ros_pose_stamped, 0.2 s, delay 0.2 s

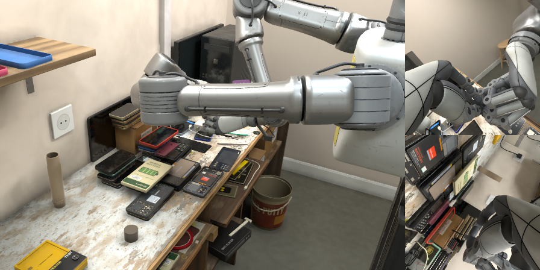R 540 -82 169, 86 -45 -23, 43 89 -14, 0, tips 18 40 122, 19 61 123, 7 49 68, -11 46 60. L 548 -76 198, -22 -17 -96, 32 92 -23, 2, tips 17 -41 134, 26 -60 136, 6 -58 135, -11 -65 130. Camera 80 967 710, 37 -81 -46, -90 -44 5
right_pose: {position: {x: 0.5404, y: -0.0822, z: 0.1686}, orientation: {x: 0.130, y: 0.772, z: -0.193, w: 0.592}}
right_gripper: {position: 0.0000}
right_thumb: {thumb_x: 0.0180, thumb_y: 0.0402, thumb_z: 0.1222}
right_index: {index_x: 0.0194, index_y: 0.0614, index_z: 0.1234}
right_middle: {middle_x: 0.0070, middle_y: 0.0486, middle_z: 0.0681}
right_ring: {ring_x: -0.0113, ring_y: 0.0463, ring_z: 0.0602}
left_pose: {position: {x: 0.5480, y: -0.0757, z: 0.1980}, orientation: {x: -0.176, y: -0.974, z: 0.103, w: 0.096}}
left_gripper: {position: 0.0017}
left_thumb: {thumb_x: 0.0170, thumb_y: -0.0411, thumb_z: 0.1338}
left_index: {index_x: 0.0263, index_y: -0.0597, index_z: 0.1359}
left_middle: {middle_x: 0.0065, middle_y: -0.0585, middle_z: 0.1348}
left_ring: {ring_x: -0.0112, ring_y: -0.0651, ring_z: 0.1304}

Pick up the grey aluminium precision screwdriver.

right_pose: {position: {x: 0.5404, y: -0.0821, z: 0.1687}, orientation: {x: 0.130, y: 0.772, z: -0.193, w: 0.592}}
right_gripper: {position: 0.0007}
right_thumb: {thumb_x: 0.0180, thumb_y: 0.0392, thumb_z: 0.1222}
right_index: {index_x: 0.0194, index_y: 0.0624, index_z: 0.1234}
right_middle: {middle_x: 0.0069, middle_y: 0.0486, middle_z: 0.0680}
left_pose: {position: {x: 0.5481, y: -0.0756, z: 0.1980}, orientation: {x: -0.177, y: -0.974, z: 0.103, w: 0.096}}
left_gripper: {position: 0.0000}
left_thumb: {thumb_x: 0.0200, thumb_y: -0.0557, thumb_z: 0.1288}
left_index: {index_x: 0.0233, index_y: -0.0479, index_z: 0.1313}
left_middle: {middle_x: 0.0065, middle_y: -0.0573, middle_z: 0.1341}
left_ring: {ring_x: -0.0111, ring_y: -0.0652, ring_z: 0.1303}
